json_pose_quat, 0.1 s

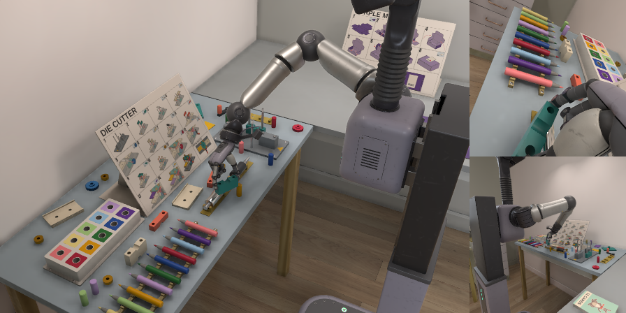R 438 80 86, -32 16 -93, 44 90 0, 45, tips 13 0 105, 13 78 106, 5 38 52, -9 36 47. Base. Camera -109 1080 1007, 37 -72 -59, -89 -46 0
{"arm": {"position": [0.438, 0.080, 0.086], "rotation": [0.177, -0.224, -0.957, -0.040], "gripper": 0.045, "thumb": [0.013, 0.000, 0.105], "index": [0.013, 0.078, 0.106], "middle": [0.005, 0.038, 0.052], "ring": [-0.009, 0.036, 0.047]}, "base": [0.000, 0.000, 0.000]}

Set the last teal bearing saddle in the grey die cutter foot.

{"arm": {"position": [0.457, 0.010, 0.120], "rotation": [0.170, -0.359, -0.915, -0.065], "gripper": 0.030, "thumb": [0.013, 0.021, 0.105], "index": [0.014, 0.058, 0.105]}}
